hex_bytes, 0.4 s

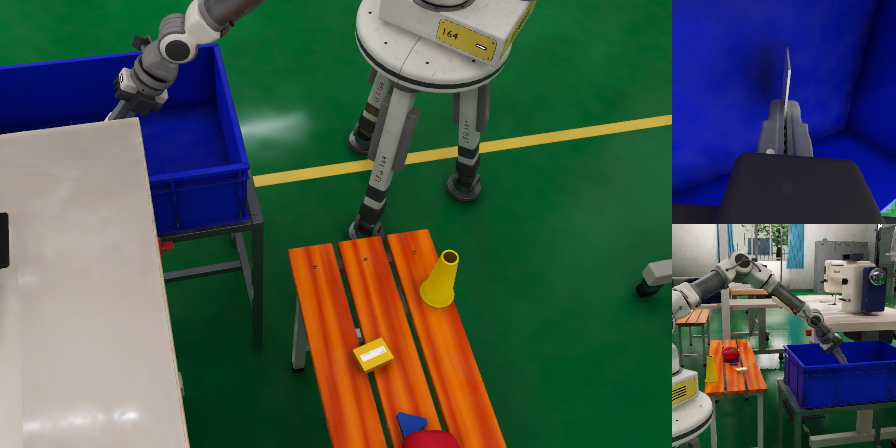R -322 1061 941, -56 82 -14, -79 -58 -20, 0. Camera 1667, 7 81 58, 100 -8 0

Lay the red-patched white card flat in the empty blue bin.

7FF7FA80E8008008007F2
